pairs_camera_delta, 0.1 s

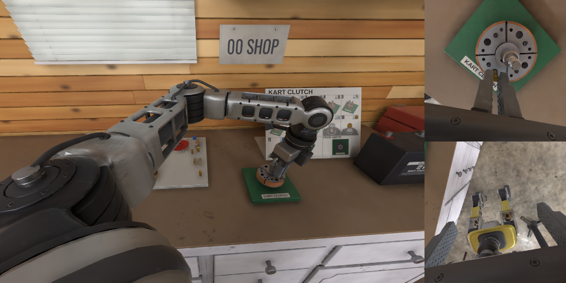R 285 0 18, 0 84 54, 64 42 -64, 110. L 208 94 493, -9 76 64, 83 -30 47, 8. Base. Head 50 33. Camera 443, 0 -84 -54

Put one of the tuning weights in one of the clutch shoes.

R: position x=+0 y=+0 z=+0 | L: position x=+0 y=+2 z=+1 grip=-8 | base forward=+0 left=+0 turn_left=+0.0
